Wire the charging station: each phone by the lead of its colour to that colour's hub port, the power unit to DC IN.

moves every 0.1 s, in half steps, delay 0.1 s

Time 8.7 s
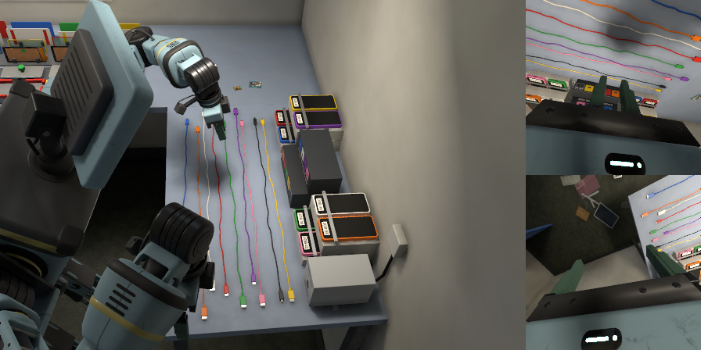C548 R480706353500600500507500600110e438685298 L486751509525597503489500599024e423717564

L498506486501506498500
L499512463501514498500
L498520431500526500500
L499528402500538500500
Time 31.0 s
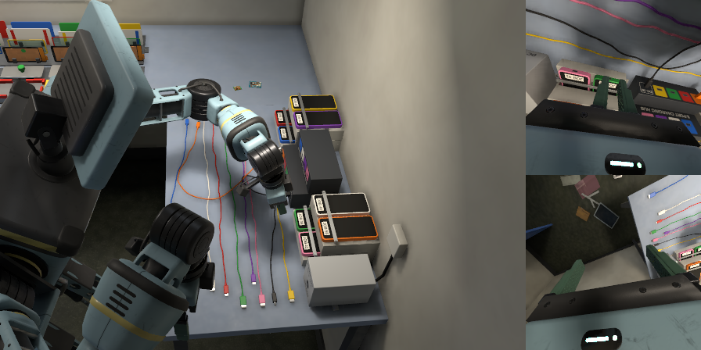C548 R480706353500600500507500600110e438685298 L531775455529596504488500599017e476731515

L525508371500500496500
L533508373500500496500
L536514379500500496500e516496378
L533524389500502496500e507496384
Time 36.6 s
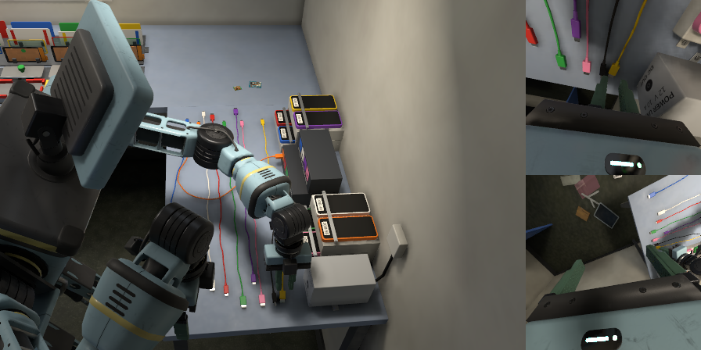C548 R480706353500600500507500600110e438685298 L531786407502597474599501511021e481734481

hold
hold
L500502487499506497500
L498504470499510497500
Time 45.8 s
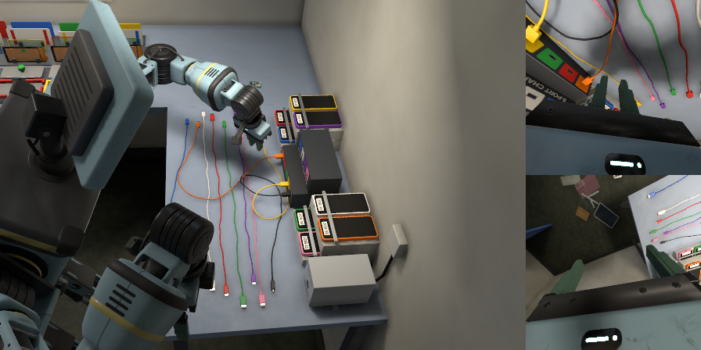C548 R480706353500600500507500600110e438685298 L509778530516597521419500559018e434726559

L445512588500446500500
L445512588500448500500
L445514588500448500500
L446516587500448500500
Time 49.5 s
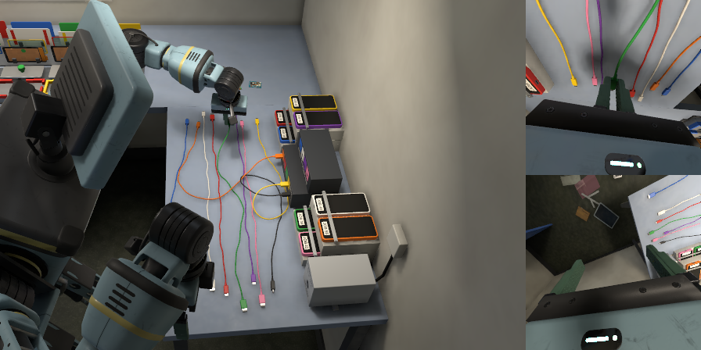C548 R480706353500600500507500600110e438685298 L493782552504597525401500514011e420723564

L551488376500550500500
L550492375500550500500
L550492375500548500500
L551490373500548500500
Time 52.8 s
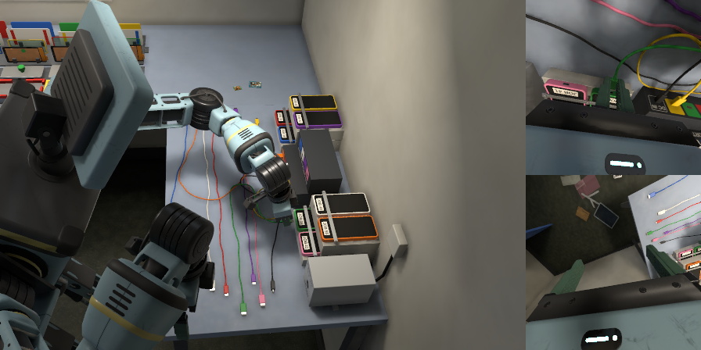C548 R480706353500600500507500600110e438685298 L536788461526596504489499599011e473736519

L517500502499500497500
L522502505500500496500
L525502504501500494500
L525502504
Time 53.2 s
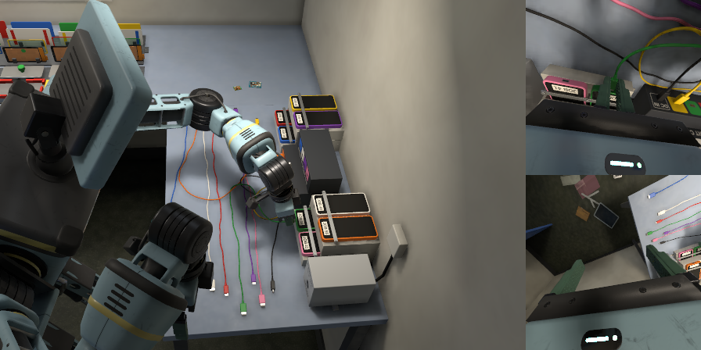C548 R480705353500600500507500600110e438685298 L537788461526596503489499599011e473736519

hold
L508502502499498497500
L499502502499498502500
L497502501
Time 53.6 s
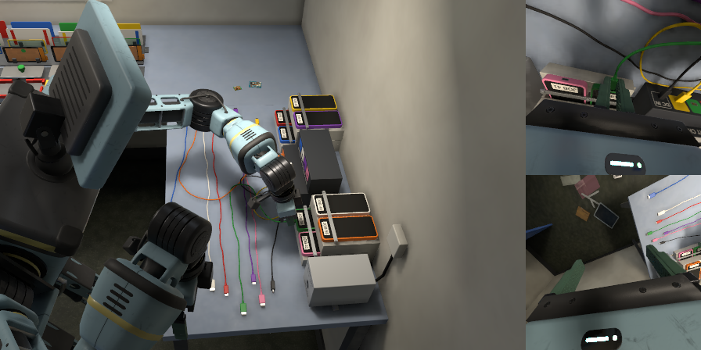C548 R480706353500600500507500600110e438685298 L538788461526596504489499599011e474736518

hold
hold
L499502502500500500510
L497502501500500500506
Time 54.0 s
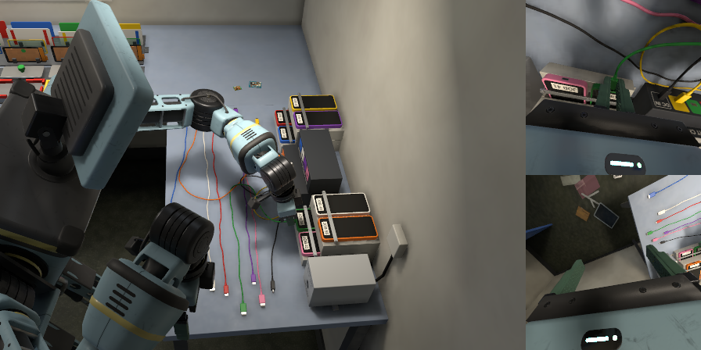C548 R480706353500600500507500600110e438685298 L538788461526596504489499599011e473736518

hold
hold
L500496500
L498482499e501484503
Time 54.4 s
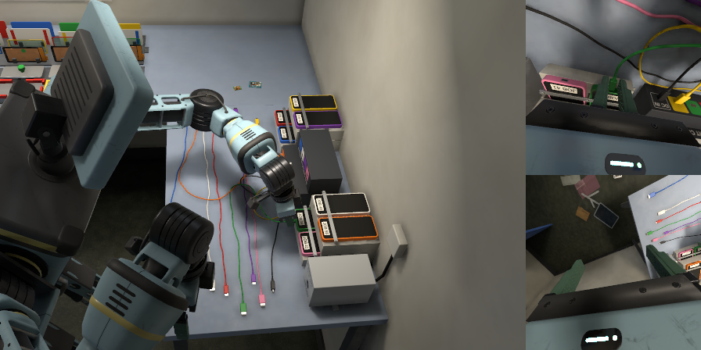C548 R480706353500600500507500600110e438685298 L537788461526596504489499599017e473736519

L493464496500504500500
L485446490500520500500
L475440478499536502500
L469454457497546501500
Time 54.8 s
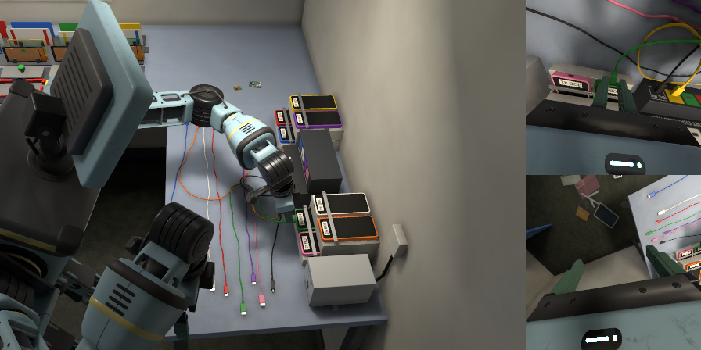C548 R480706353500600500507500600110e438685297 L535780460526596501498499600017e473731521

L465480437500552500500
L465502425500554500500
L466508422500552500500e513504471
L466512422499552502500e515502467
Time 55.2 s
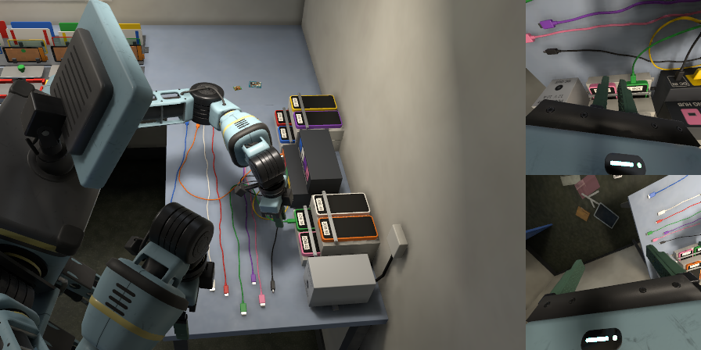C548 R480706353500600500507500600110e438685297 L528776446525596491536500593017e475731517

L468512423499552502504e514504464
L467512424500552500500e513506462
L467512424500552500500
L466514422500552500500
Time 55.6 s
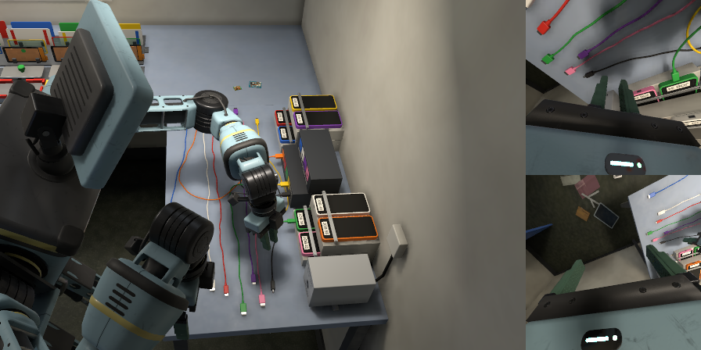C548 R480706353500600500507500600110e438685298 L520778430519597483569500572021e478732508

L466514422500552500500
L466516423500552500500
L468518427499552502500
L469520430499550502500
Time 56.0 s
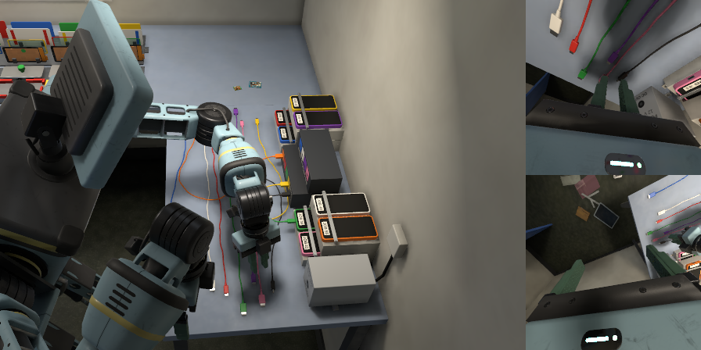C548 R480706353500600500507500600110e438685298 L513782413511597477591500540021e480735497

L472520436500544500500e506504449
L474516446500532500500
L478512457498520499500
L487510473498510499500
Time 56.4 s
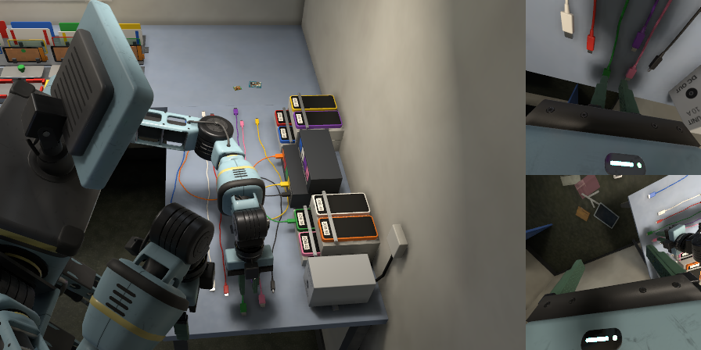C548 R480706353500600500507500600110e438685298 L507785400503597475599500513021e481736487

L498508487
L502504496
hold
hold
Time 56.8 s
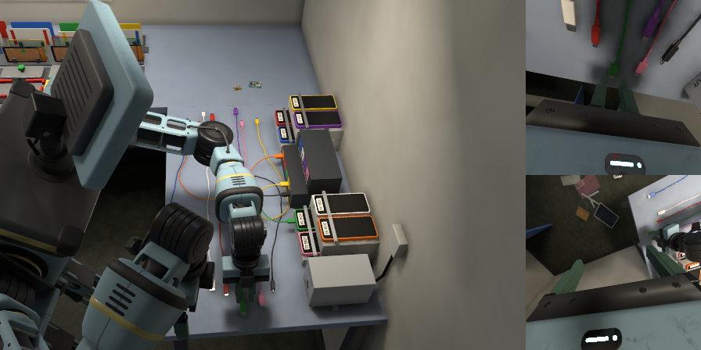C548 R480706353500600500507500600110e438685298 L506787397503597474600500510021e481737486

L500500500
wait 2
L498524499
L496546500502502501500
L496550500
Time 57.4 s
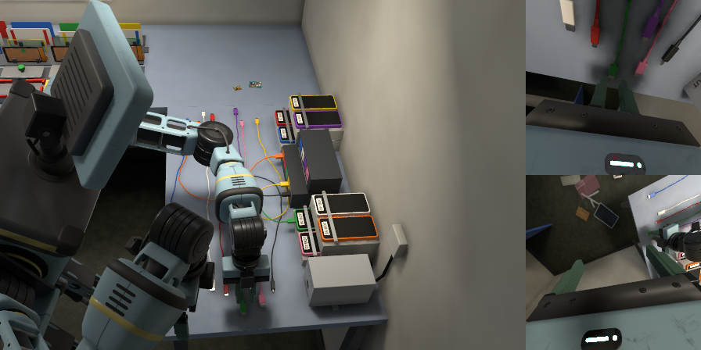C548 R480706353500600500507500600110e438685298 L506790397502597474600500510021e480739485

L500536500
L500522500
L500510500498500499479
hold
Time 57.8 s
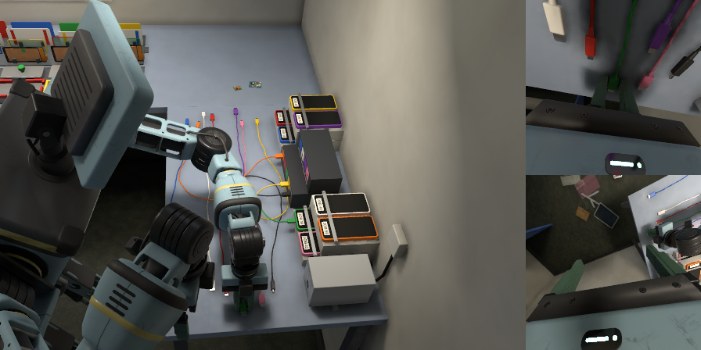C548 R480706353500600500507500600110e438685298 L505797397502597475600500509021e480742485

L500504500500500500500
hold
hold
hold
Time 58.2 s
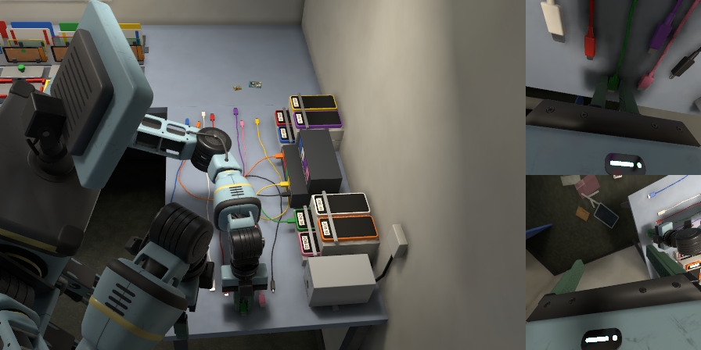C548 R480706353500600500507500600110e438685298 L506797397502597474600500509015e480742485

L497500501
L499488506
L503470515500496500500
L509444539500480500500e506466539
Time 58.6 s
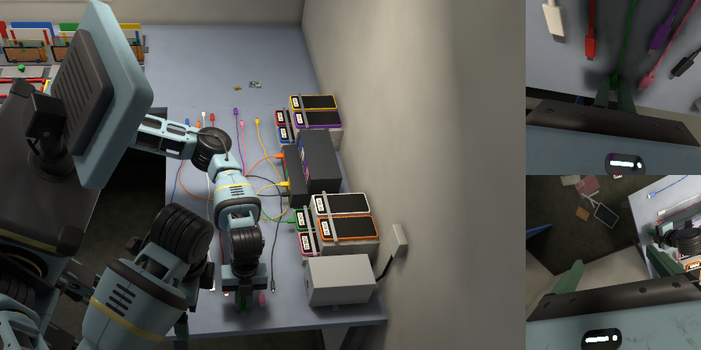C548 R480706353500600500507500600110e438685298 L505796398502597474600500509015e480742486

L512430563500466500500
L515438592500456500500
L518460613500452500500
L520476621500450500500
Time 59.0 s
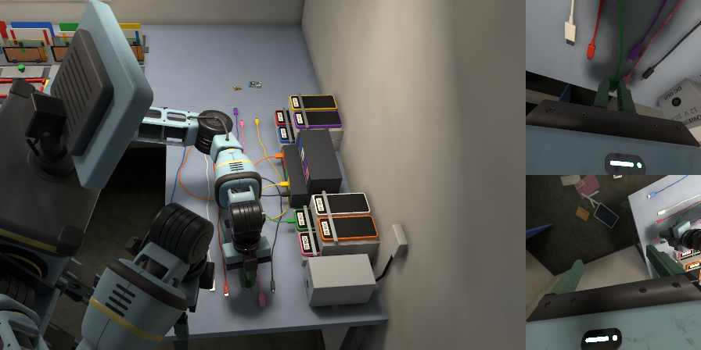C548 R480706353500600500507500600110e438685298 L508783414510597476594500535015e479735504

L519486623501450503500e469486599
L518490625502450501500
L518490625500450500500
L518490625500450500500
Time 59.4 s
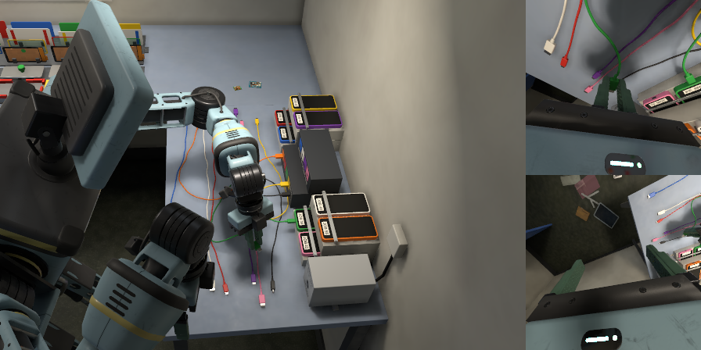C548 R480706353500600500507500600110e438685298 L513779441518597481574500567015e471732524

L520490626502450501500
L518490625502452501500e450484569
L518490625500452500500e449482564
L518490625500450500500e451482555
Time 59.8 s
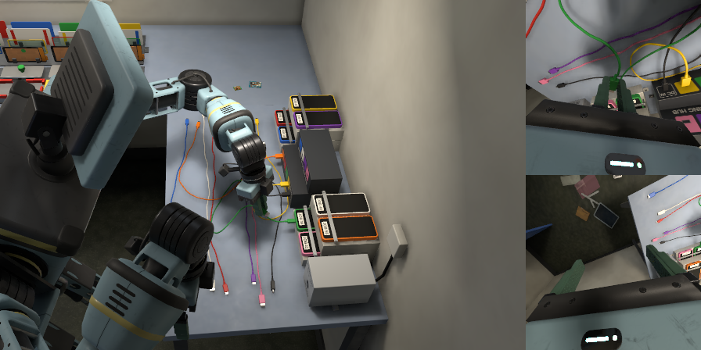C548 R480706353500600500507500600110e438685298 L517777468523597489544500590015e460730540

L519492623500450500500
L523502620500450500500
L528516611503452499500
L529536583503460499500
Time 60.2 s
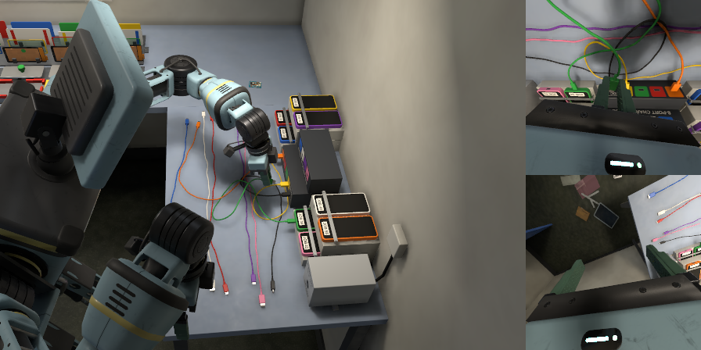C548 R480706353500600500507500600110e438685298 L522777494526597497508500600015e451728549

L528550551500470500500
L522550527500482500500
L515538515
L509522505501498498500
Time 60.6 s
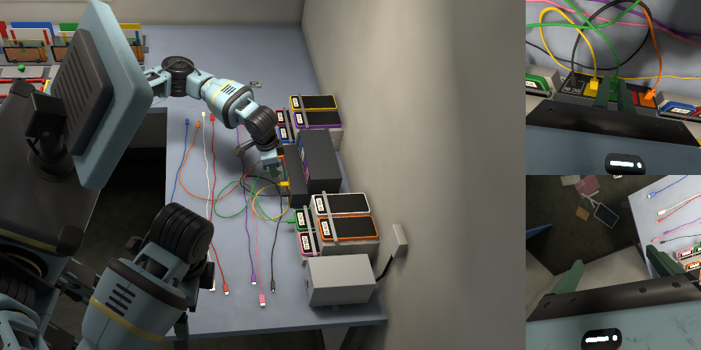C548 R480706353500600500507500600110e438685298 L528786504525597503489500599015e451732548

L506508501
L504502500500500500500
hold
hold
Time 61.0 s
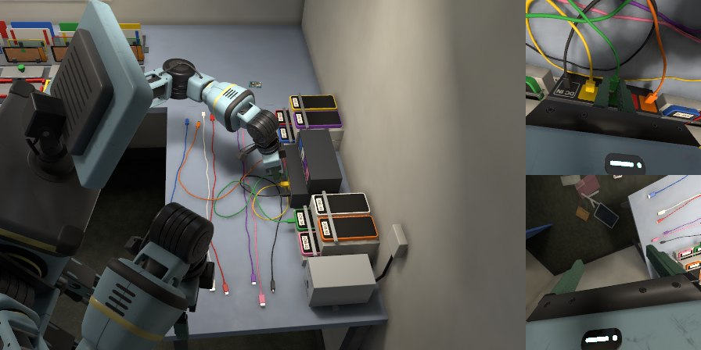C548 R480706353500600500507500600110e438685298 L529788505526597503488500599015e451732548

hold
hold
hold
hold
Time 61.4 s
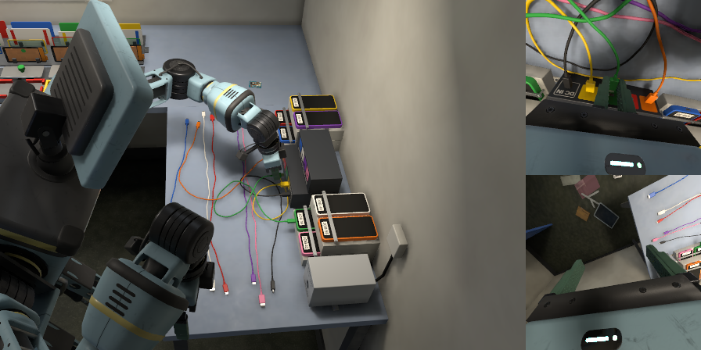C548 R480706353500600500507500600110e438685298 L529788505526597503489500599015e451732548

hold
L501500503
L503500506501500498500
L508500506
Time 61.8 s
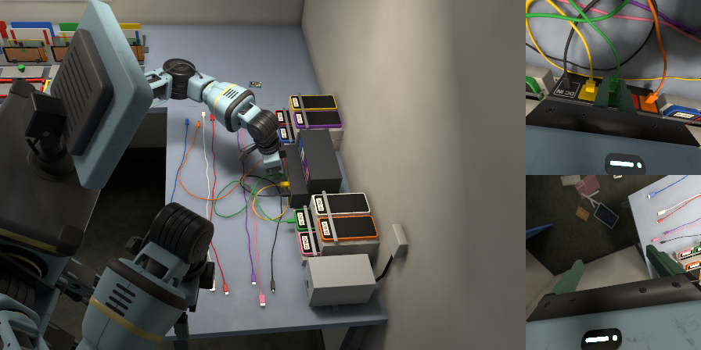C548 R480706353500600500507500600110e438685298 L529788505526597503489500599015e451732548

L510500503
L515500501
L520500501499500497500
L523500503500500496500
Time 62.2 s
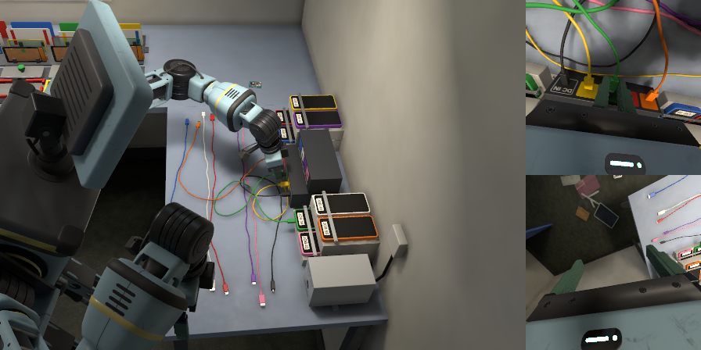C548 R480706353500600500507500600110e438685298 L531788506526596503489500599015e452733547

L525500504501500494500
L521500504
hold
L508500502501498498500
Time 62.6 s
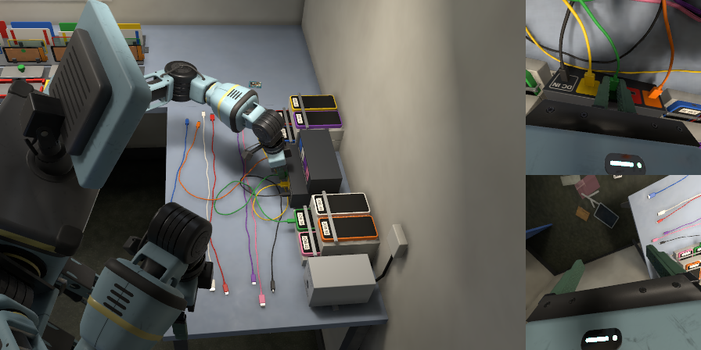C548 R480705353500600500507500600110e438685298 L533788506527596503489500599015e453733546

L497498501499498502500e498490504
L496498500499500502500
hold
hold
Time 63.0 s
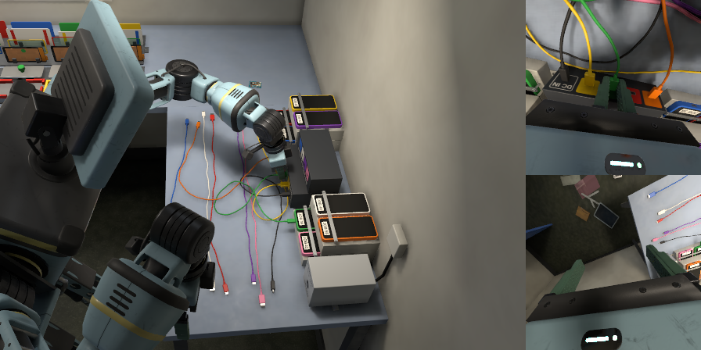C548 R481706353500600500507500600110e438685298 L533788506526597503489500599015e453732546

hold
L498498499
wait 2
L497498501500500500510
L497498501500500500507
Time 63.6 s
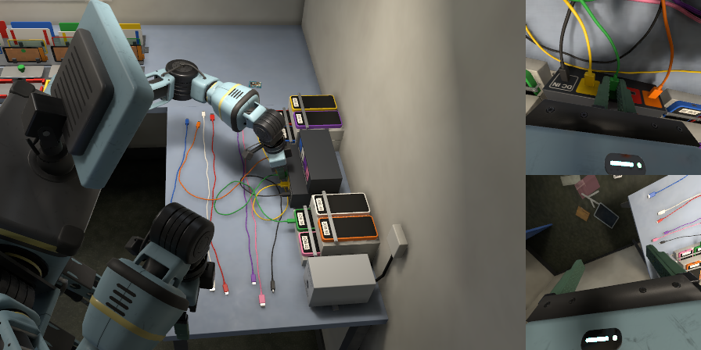C548 R480706353500600500507500600110e438685298 L533788506526597503489500599015e453732546

hold
hold
hold
L496488498
L492470498500498500500
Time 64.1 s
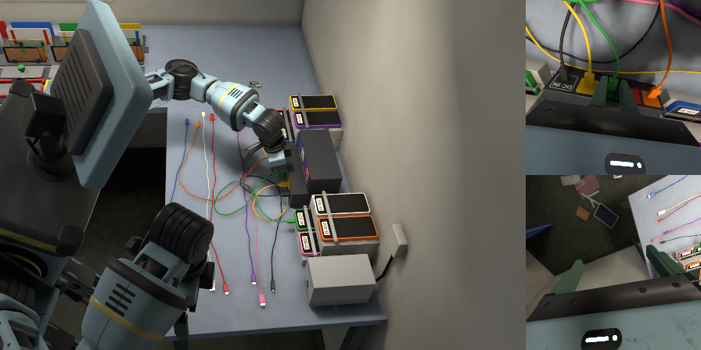C548 R480706353500600500507500600110e438685298 L533788506526597503489500599022e453731546

L477446506500484500500
L458428516500468500500
L435446538500458500500
L416480562500452500500
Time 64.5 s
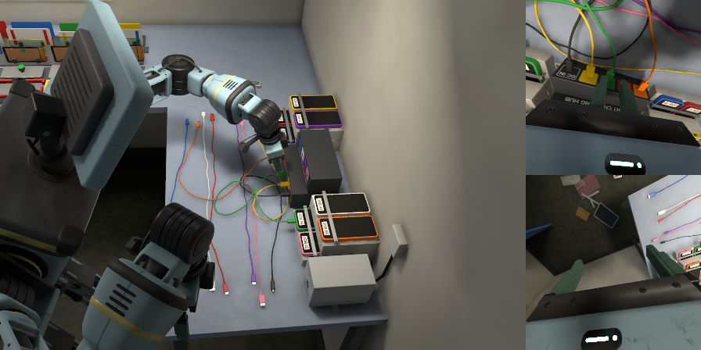C548 R480706353500600500507500600110e438685298 L526776508526596507473500596022e448727551

L406504577499448502500
L406510580499448502500
L407510578500448500500
L406510577502448501496
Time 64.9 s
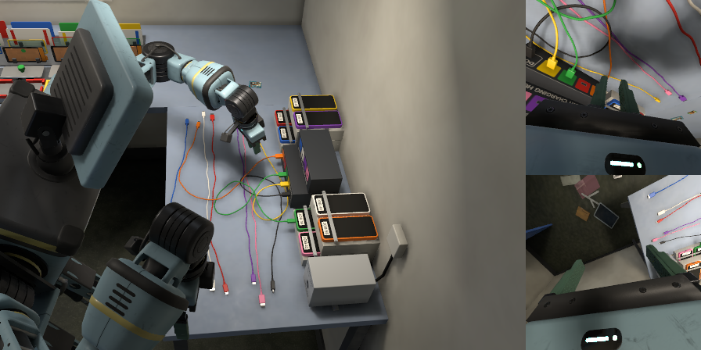C548 R480706353500600500507500600110e438685298 L506776524521597516439500580022e429724562

L406510577502448501500
L406512577500450500500
L405512579499450502500
L405510579499448502500e407468510
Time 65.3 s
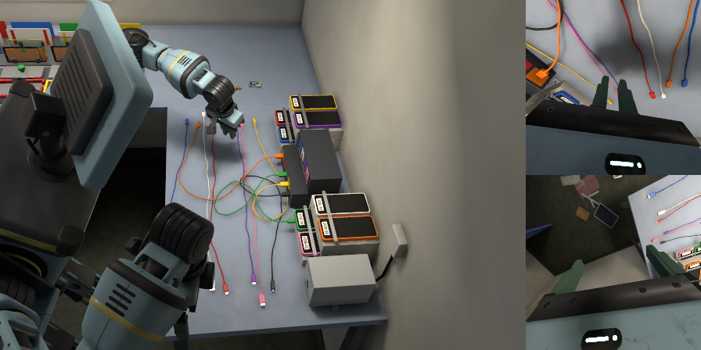C548 R480706353500600500507500600110e438685298 L486778541514596523414500551018e408717567

L406512577500448500500e409472502
L408516576500448500500
L413520572500452500500
L420522567500456500500
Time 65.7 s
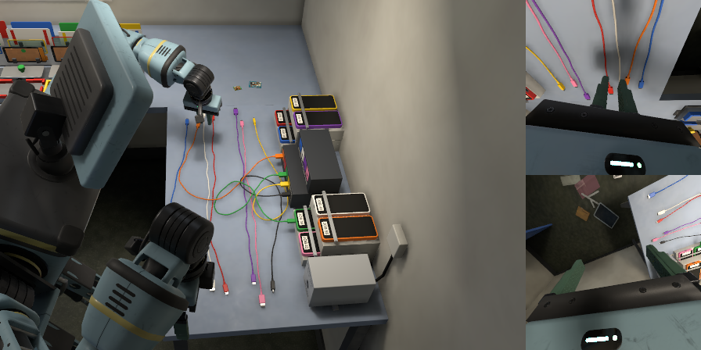C548 R480706353500600500507500600110e438685297 L466781558504597526401500514018e390711566

L435520552500468500500
L451516538500480500500
L470510523
L487508511
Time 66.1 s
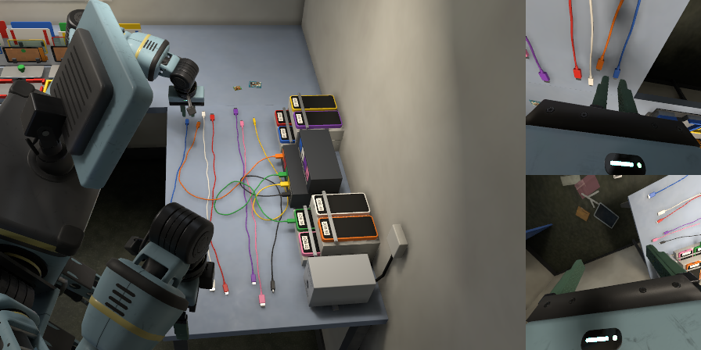C548 R480706353500600500507500600110e438685297 L453785568499597526400501493018e381707564

L497506505501500503500
L501502503
L503500499500500500500
hold
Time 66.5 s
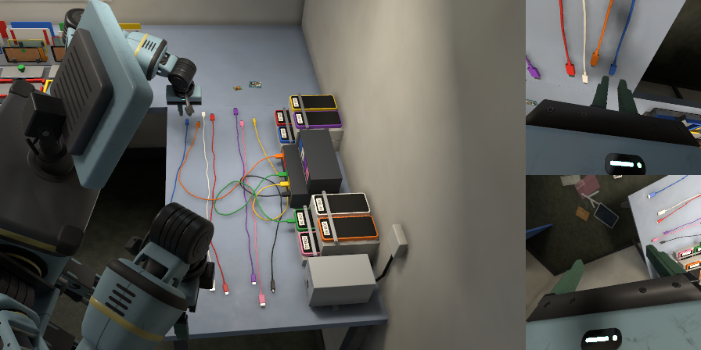C548 R480706353500600500507500600110e438685298 L452786569498597526400499493018e381707564

hold
hold
L503524504e510510503
L504548505e515514506
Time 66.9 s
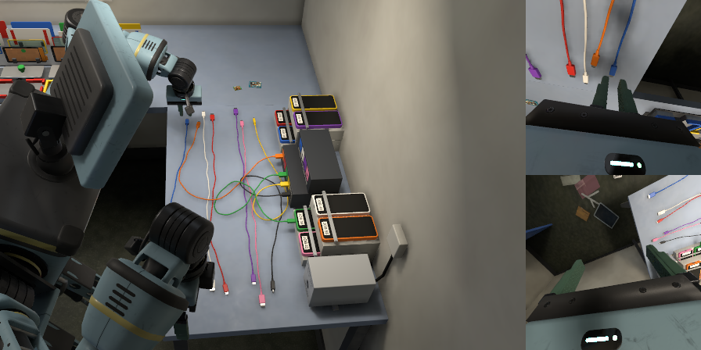C548 R480706353500600500507500600110e438685298 L453788569498597526400500493018e382708565

L504550502
L500538500
L500524500
L500512500500500500482
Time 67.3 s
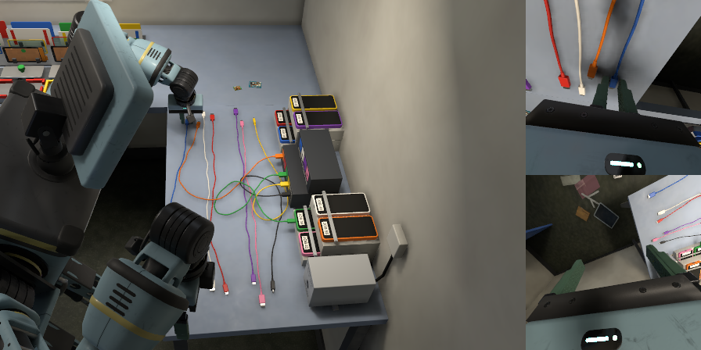C548 R480706353500600500507500600110e438685298 L453797570498597526400500493018e385709565

hold
hold
hold
L500498500
L505482498500502500500
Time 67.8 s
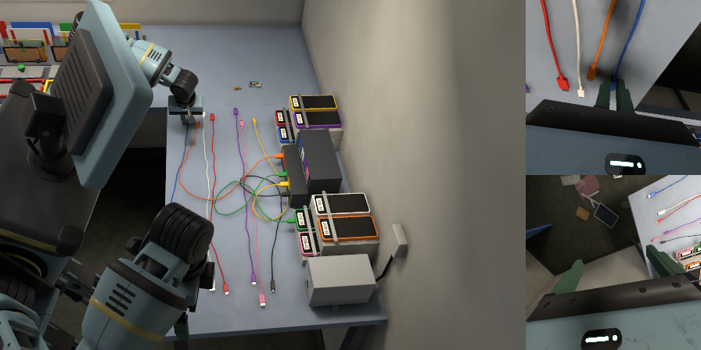C548 R480706353500600500507500600110e438685298 L453797570498597526400500493011e386710565

L514464494500508500500
L531446489500522500500
L549438485500538500500
L567444481500548500500
